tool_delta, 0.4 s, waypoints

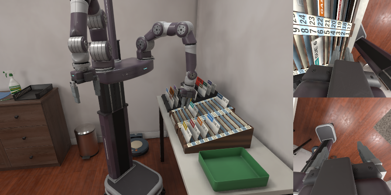R -280 278 748, 0 100 0, -64 0 -77, 94. L 230 512 1092, -18 98 -2, -98 -18 -7, 20. Base. Camera 671, -2 37 93, 100 5 0

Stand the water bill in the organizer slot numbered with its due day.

R500500500500500500500 L345490496500499500500 B500500500
